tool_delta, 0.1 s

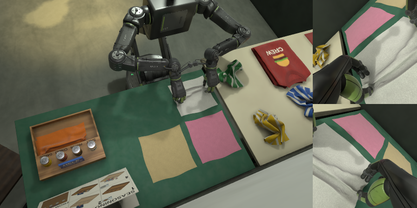R 260 1182 636, -2 100 2, 45 3 -89, 28, tips 15 27 124, 23 70 125, 6 69 125, -10 40 65, -21 39 59. L 444 1197 720, 0 100 1, -32 -1 95, 28, tips 15 -25 124, 24 -68 126, 6 -68 125, -10 -41 63, -21 -39 58. Base. Camera 1216, 10 89 44, 99 -11 0

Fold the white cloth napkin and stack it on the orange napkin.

R500500507500500500503t499497501i500500501m500502501r500501501l500500501 L501500500500500500503t500502500i500498500m500498500r500500502l501500501 B500500500
